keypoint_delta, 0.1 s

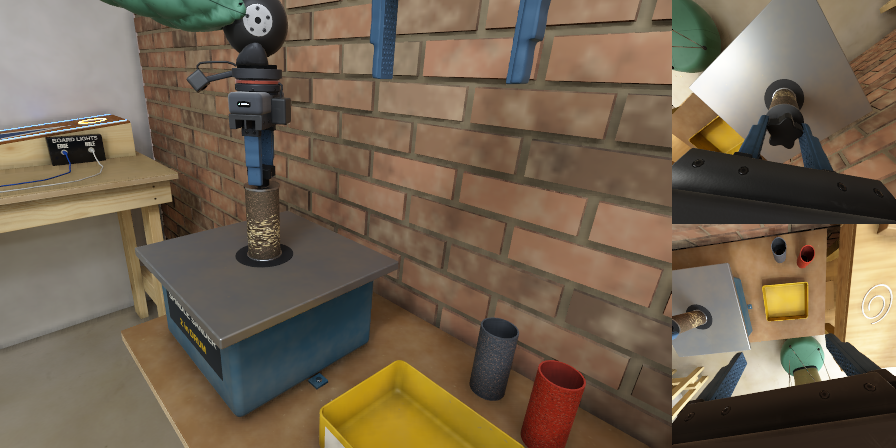R 88 -7 345, 0 100 0, 75 0 -67, 110. L -112 150 593, 0 100 0, 16 0 99, 42. Base. Camera 460, 1 36 93, 100 -3 0

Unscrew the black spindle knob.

R500500500 L500500500502500511498499489 B500500500
